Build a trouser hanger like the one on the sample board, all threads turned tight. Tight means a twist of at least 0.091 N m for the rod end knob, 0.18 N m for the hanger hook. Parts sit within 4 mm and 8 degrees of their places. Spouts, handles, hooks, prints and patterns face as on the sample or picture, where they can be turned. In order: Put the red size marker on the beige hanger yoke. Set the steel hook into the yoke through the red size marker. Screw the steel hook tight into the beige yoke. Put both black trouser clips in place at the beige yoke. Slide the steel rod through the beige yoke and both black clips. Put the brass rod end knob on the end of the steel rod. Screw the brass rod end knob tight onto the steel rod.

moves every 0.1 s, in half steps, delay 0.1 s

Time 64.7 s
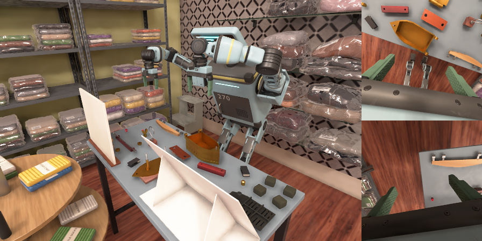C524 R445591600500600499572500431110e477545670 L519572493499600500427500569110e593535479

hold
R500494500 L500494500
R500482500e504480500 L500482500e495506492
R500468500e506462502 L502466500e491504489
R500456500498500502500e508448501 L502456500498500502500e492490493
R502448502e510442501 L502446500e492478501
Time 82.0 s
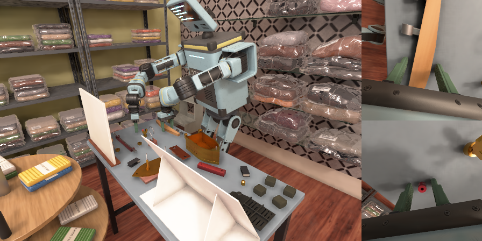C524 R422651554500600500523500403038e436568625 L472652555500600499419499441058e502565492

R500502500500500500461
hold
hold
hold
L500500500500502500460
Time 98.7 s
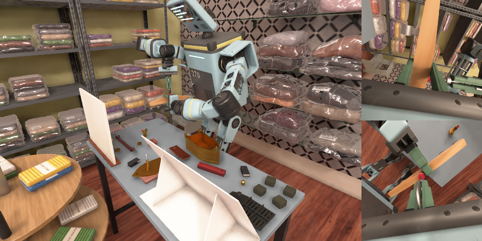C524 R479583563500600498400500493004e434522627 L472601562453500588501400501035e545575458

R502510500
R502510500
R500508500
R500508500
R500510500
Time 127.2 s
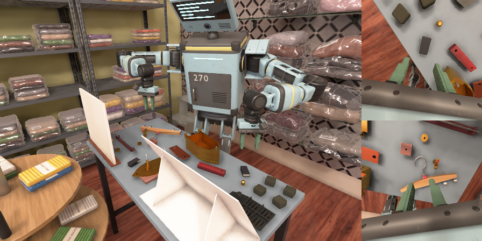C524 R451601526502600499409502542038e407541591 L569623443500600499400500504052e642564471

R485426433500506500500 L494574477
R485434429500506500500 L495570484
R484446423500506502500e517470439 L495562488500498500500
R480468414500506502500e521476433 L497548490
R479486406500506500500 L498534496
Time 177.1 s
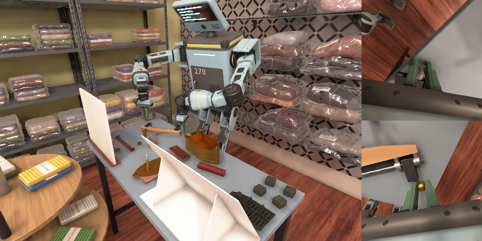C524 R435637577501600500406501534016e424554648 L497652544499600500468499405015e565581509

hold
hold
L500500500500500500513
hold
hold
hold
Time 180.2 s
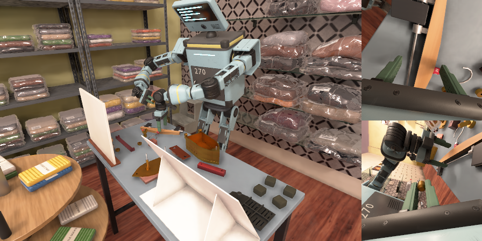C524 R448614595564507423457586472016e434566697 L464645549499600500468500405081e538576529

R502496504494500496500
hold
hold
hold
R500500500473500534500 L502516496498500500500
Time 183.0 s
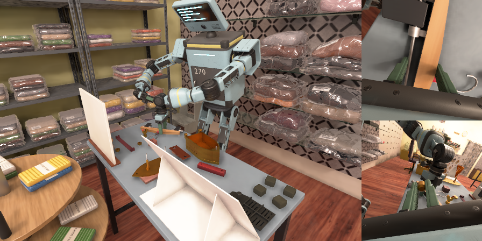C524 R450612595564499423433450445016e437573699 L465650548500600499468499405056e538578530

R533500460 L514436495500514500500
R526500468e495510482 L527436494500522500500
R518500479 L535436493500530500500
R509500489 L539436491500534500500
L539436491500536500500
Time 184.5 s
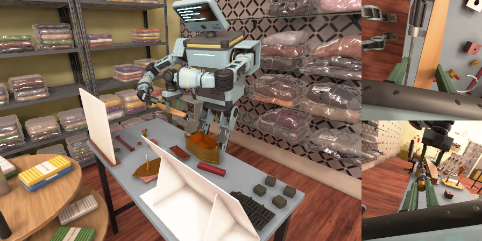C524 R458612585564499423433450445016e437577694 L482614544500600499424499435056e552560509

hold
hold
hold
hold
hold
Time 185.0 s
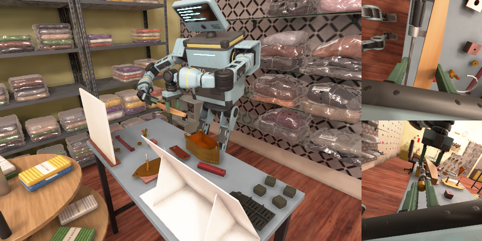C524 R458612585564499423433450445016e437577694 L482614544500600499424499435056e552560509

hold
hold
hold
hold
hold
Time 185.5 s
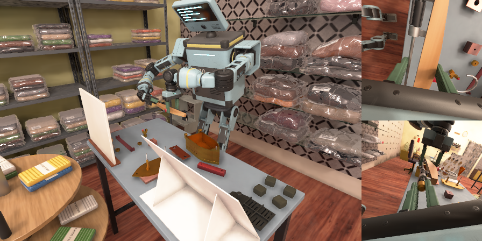C524 R458612585564499423433450445016e437577694 L482614544500600499424499435056e552560509

hold
hold
hold
hold
hold
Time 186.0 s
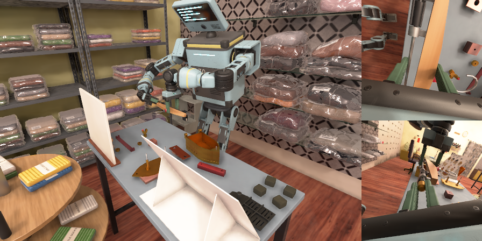C524 R458612585564499423433450445016e437577694 L482614544500600499424499435056e552560509

hold
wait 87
R502500496
R502498494
R503498492
R503498490500498502500
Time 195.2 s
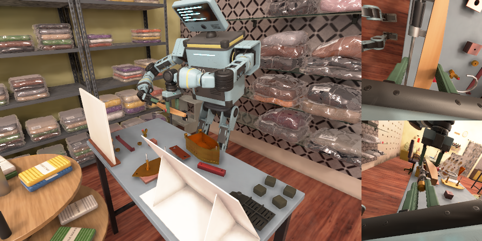C524 R458612584564499423433450445016e437578694 L482614544500600499424499435056e552560509

R505498490
R505498492
R507498492
R507498492 L500498500
R507500492
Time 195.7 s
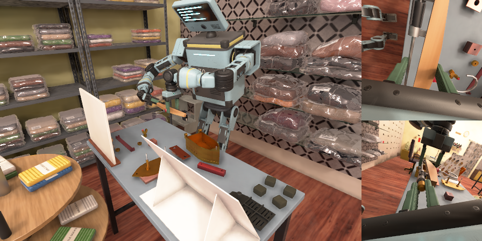C524 R459612582564500424434449445016e436578692 L482614544500600499424499435056e552560509

R505500492
R505500492
R507500492
R506500494
R500500500 L500500500
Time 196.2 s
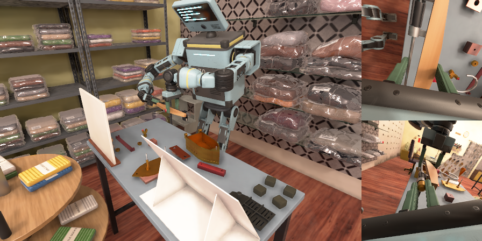C524 R461612579564499423434449445016e436580691 L482614543500600499424499435056e552560509

R500500502500500500500
hold
hold
hold
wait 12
R500500500527500466500
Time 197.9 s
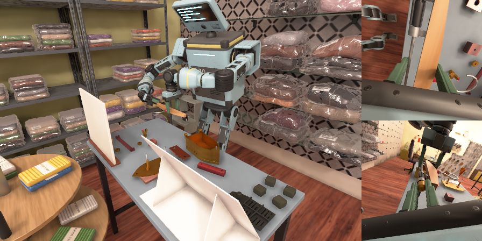C524 R461612579564499423434449445016e437580691 L482615543500600499424499435056e552561509

R500500500555500434500
R500498500564500424500
R500498502564500422500
R500500502566500421500e487480491
R500500500564500422500
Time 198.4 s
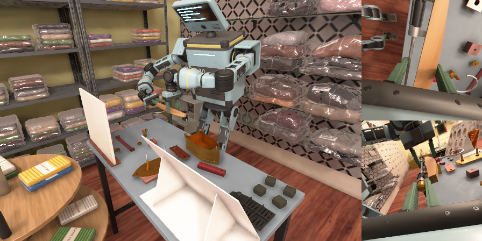C524 R461612580564499423426527438016e435577690 L482615544500600499424499435056e552561509

R500498500564500422500
R500498500564500422500
R500500502566500421500
R500500502566500421500e489480489
R500500502564500422500
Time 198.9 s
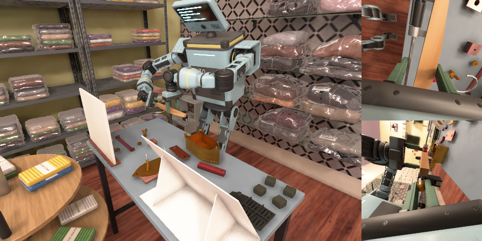C524 R461612579564499423476595479016e432573688 L482615544500600499424499435056e552561509

R498498500564498424500
R500500502564498422500
R500500502564500422500
R500500502564500422500
R500498502566500423500e491480487
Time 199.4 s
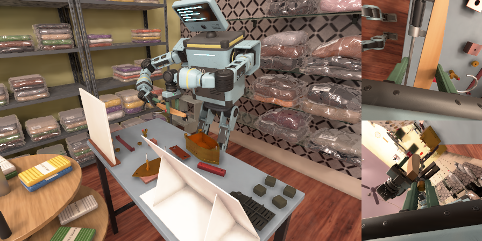C524 R461612579564499423546580538016e430569685 L482615544500600499424499435056e552561509

R500498502564500422500
R500500500564500422500
R500502502564500420500
R498500502564498422500
R498498502566498423500e491480485
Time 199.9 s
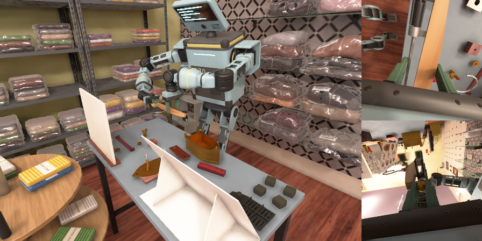C524 R461612579564499423577496564016e428564682 L482615544500600499424499435056e552560509

R500498502566500423500
R500500502564500422500
R500500502564500422500
R498500502564500422500e491482483
R498500502564500422500
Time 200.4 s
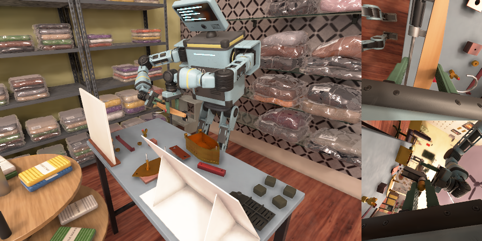C524 R461612579564499423540415534016e426560679 L482615544499600499424499435056e552560509

R500500502564500422500
R500498502560500426500
R500498502537500455500
hold
hold
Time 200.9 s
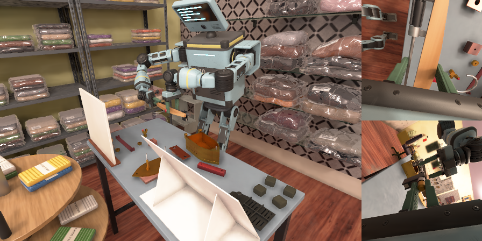C524 R461611579564499423485402488016e424556675 L482615544499600500424499435056e552561509

hold
hold
hold
hold
hold
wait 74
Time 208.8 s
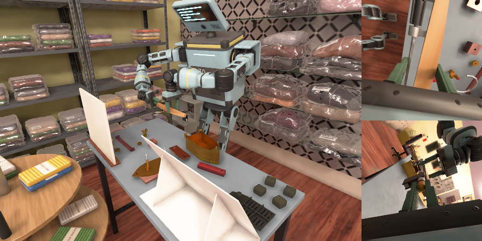C524 R461611579564499423485402488016e424556675 L482615544499600500424499435056e552561509

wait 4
R500500504498500500513
hold
hold
R500500500
R500500498498500504500
R502500498474500532500e507518517
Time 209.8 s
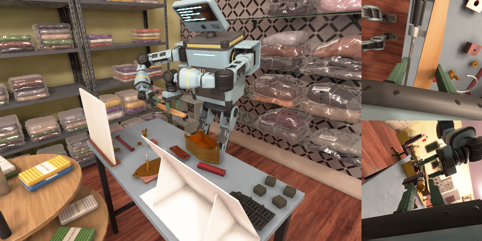C524 R461611580564499423485402489029e424556675 L483615543500600499424499435056e552561509

R502500500445500566500
R500502502434500581500
R500500500430500583500
R500500500430498581500
R500500500430500583500
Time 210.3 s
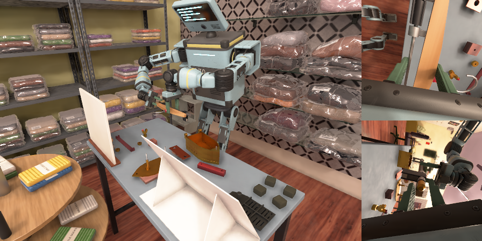C524 R461612579564499423540415534029e426562680 L482615543500600499424499435056e552560509

R500500500430500585500
R500500500432500583500e505510510
R500500500432500581500
R502500500430500583500
R500500500430500583500
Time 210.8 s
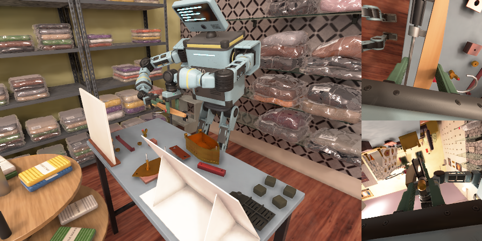C524 R461612579564499423577502564029e428566683 L482615543500600499424499435056e552561509

R500500500430500583500e507512509
R500500500430500583500
R500498500430500583500
R502500500430500583500
R500500500430500583500
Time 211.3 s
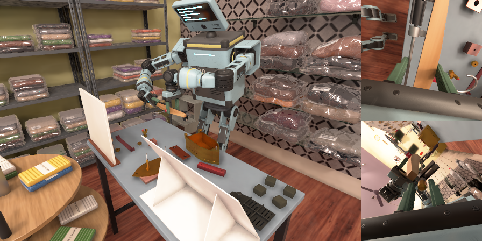C524 R461612579564499423538587531029e431570686 L482615543500600499424499435056e552560509

R500500500430500583500e508512507
R500500500430500583500
R500500500430500583500
R502502500432500583500
R502500500430500581500e508514507
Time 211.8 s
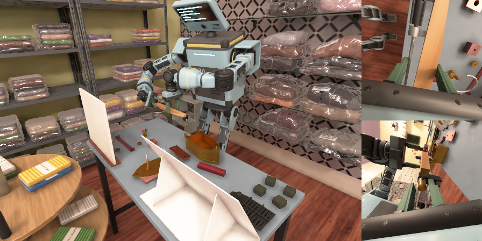C524 R461612580564499424461586466029e433575688 L482615543500600499424499435056e552560509

R500498500430500581500
R500500500430500583500
R500500500430500583500
R500500500430500583500
R500500500430500583500e512516507
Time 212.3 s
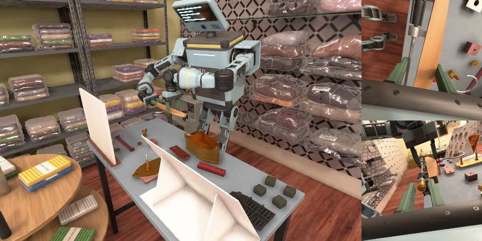C524 R461612580564499423423499436029e437580691 L482615543500600499424499435056e552560509

R502500500432500581500
R502498498434500579500e521530508
R502500498456500551500
Re514518503
R500500500498500502500
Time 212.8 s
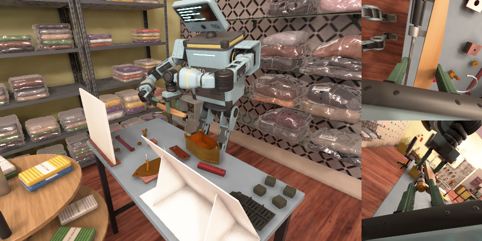C524 R461612579564499423453421461029e441586692 L482615543500600499424499435056e552561509

hold
R500500500
R500498500500500500471
hold
R500500500
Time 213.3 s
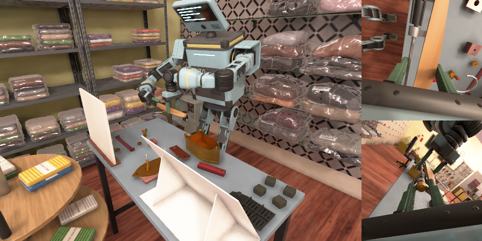C524 R461612579564499423454420462024e442587692 L482615543500600499424499435056e552561509

hold
R500500500513500483500
R500500500542500451500
R500500500564500426500
R500500500570500419500
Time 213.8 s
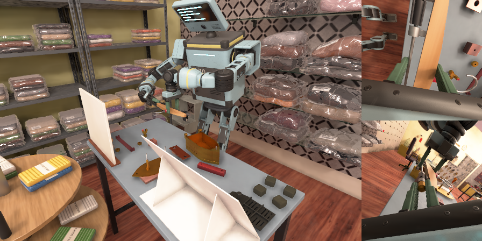C524 R461612579564499424441435451016e441586692 L482615543500600499424499435056e552561509

R500500500570500417500
R500500502570500417500e482474493
R500500502570500417500
R500500502570500417500
R500500500570500417500
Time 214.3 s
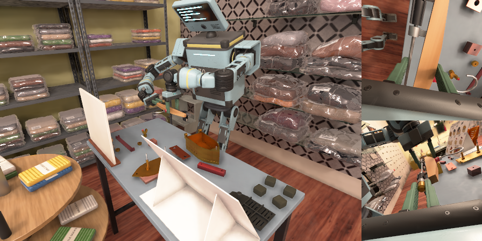C524 R461611579564499423428533439016e437580691 L482615544500600499424499435056e552560509

R500500500570498417500
R500500502570498417500e485478491
R500500502568500417500
R500500502568500417500
R500498502570498417500
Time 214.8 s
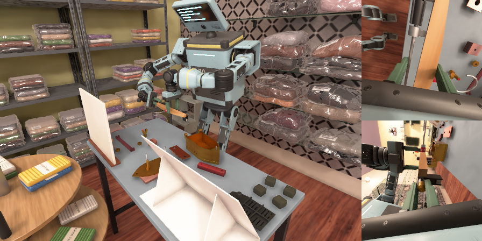C524 R461612579564499423485598487016e433575689 L482615544500600499424499435056e552561509

R500498502570498417500
R500500502568498417500e489480489
R500500502568500417500
R500498502570500417500
R500498502568498417500
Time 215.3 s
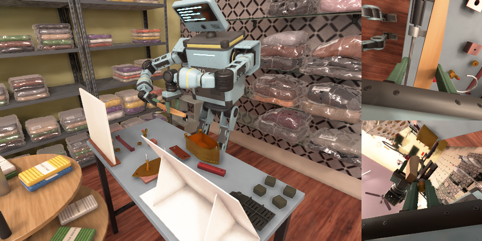C524 R461612579564499423558566547016e431570686 L482615544500600499424499435056e552560509

R500498502568500415500
R500500502568500417500e491482487
R498498502568500417500
R498498502568500417500
R500500502568500417500
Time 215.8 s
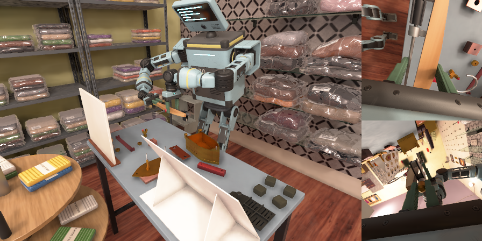C524 R461612579564500423573469561016e428566683 L482614544499600499424499435056e552560509

R498500502568500415500
R498498502570500415500e491482483
R498498502570500417500
R498500502568500417500
R498500502555502432500
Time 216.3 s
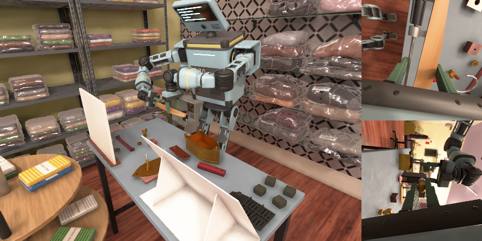C524 R461611579564500423516402514016e426561680 L482615544499600499424499435056e552560509

R498500502529500466500
hold
hold
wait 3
R500500500500500500500
hold
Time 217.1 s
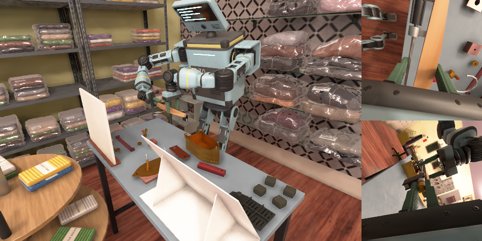C524 R461612579564499424485402488016e426560678 L482615544499600499424499435056e552561509

hold
hold
R500500500500500500500
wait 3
R500500502500500500513
hold
R500500500
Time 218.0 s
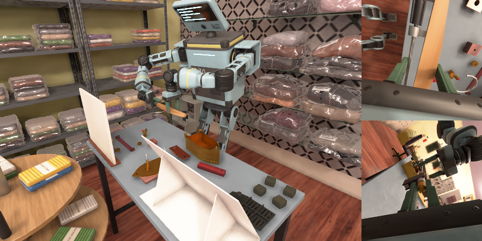C524 R461612579564499423484402488026e426560678 L483615543500600499424499435056e552561509

R500500500480500523500
R500500502452500557500
R498500502438500574500
R500498502434500577500
R500500500432500579500
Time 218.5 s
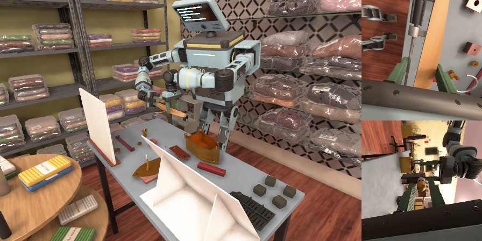C524 R461612579564499423519403517029e427562680 L482615543500600499424499435056e552560509

R500500500434500579500e505512508
R500500500434500579500
R500500500434500579500
R500500500434500579500
R500500500434500577500
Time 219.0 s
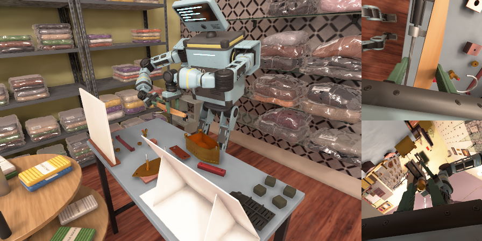C524 R461612579564499423573468561029e429567684 L482615543500600499424499435056e552560509

R500500500432500577500e506512506
R500500500434500579500
R502500500434500579500
R502500500434500579500
R500500500434500579500
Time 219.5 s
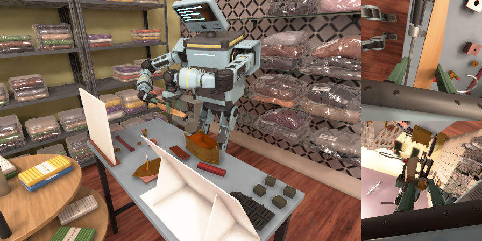C524 R461612579564499423561562550029e431570686 L482615543500600499424499435056e552561509

R500500500434500579500
R500500500434500577500e508512507
R500500500434500577500
R500500500434500577500
R502500500434500579500
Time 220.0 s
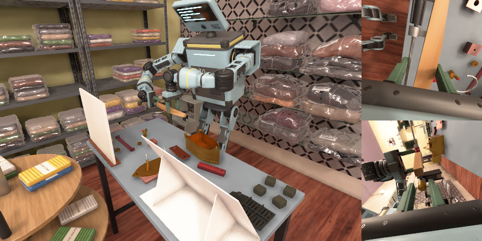C524 R461611579564499423494600494029e433575688 L482615543500600499424499435056e552560509

R500500500434500579500
R500500500434500577500e510514505
R500500500432500579500
R500500500434500579500
R502500500434500577500
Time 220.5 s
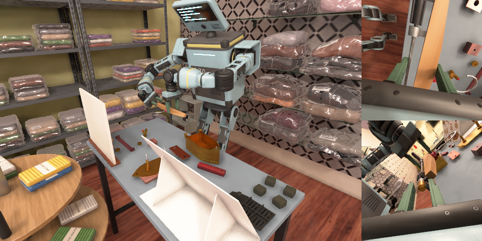C524 R461611579564499423433547443029e436579691 L482615543500600499424499435056e552560509

R502498500434500577500
R500500500434500579500e512518505
R500500500434500579500
R500500498452500557500
R502500498478500524500
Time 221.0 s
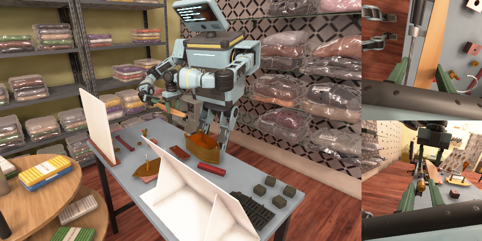C524 R461612579564499423432453444029e440585692 L483615543500600499424499435056e552561509

R502500500496500506500
hold
hold
R500500500500500500471
hold
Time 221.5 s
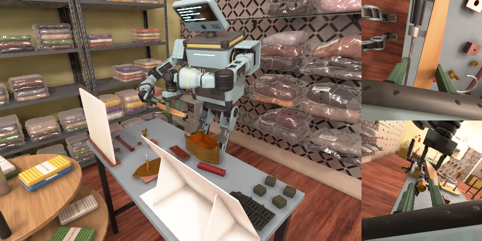C524 R461612579564499423438440449029e441586693 L482615543500600499424499435056e552561509

hold
hold
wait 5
R500500500529500466500
R500500500557500430500
R500500500568500421500e480472493
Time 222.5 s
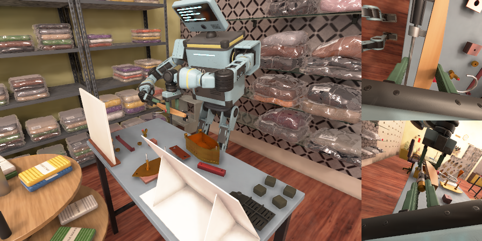C524 R461612579564499423432452444016e441586692 L482615543500600499424499435056e552561509

R500500500568500419500
R500500500568500421500
R500500500568500421500
R500498500566500421500
R500500500566500421500e485478491
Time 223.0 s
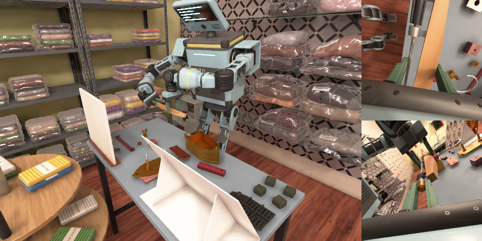C524 R461612579564499423433549444016e437580690 L482615543500600499424499435056e552560509

R500500502568500419500
R500500502568500419500
R500500500568500419500
R500500500568500419500
R500500502566500421500
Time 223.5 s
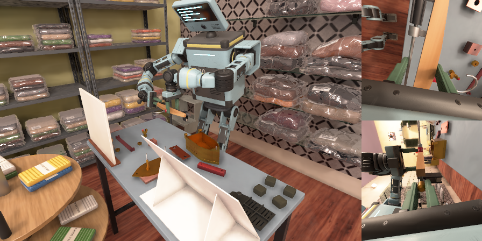C524 R461612579564499423496600496016e433575688 L482615543500600499424499435056e552560509

R500500502568500419500e489480489
R500498502568498419500
R500498502564498422500
R500500502548500441500
R500500502531500462500
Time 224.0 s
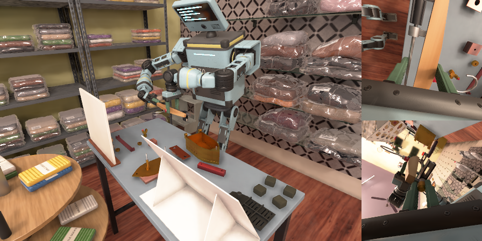C524 R461612579564500423562559551016e431570686 L482615544500600499424499435056e552560509

R500498502522500472500
R500498500522500474500
R500498500520500473500
R500500502524500470500
R498500502540500451500
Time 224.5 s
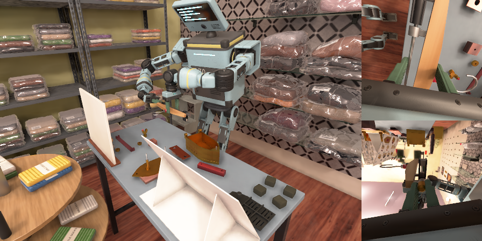C524 R461612579564500423575523562016e430569685 L482615543499600499424499435056e552560509

R500500502557500430500e491484487
R500498502566500421500
R498498500566500419500
R498500502566500419500
R498500502566500419500
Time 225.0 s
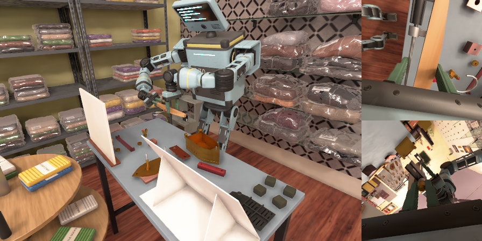C524 R461612579564500423564444553016e428565683 L482615543499600499424499435056e552560509

R498498502566500419500e491482485
R498498502568500419500
R498500502568500419500
R500500502562500424500
R498500502538500453500
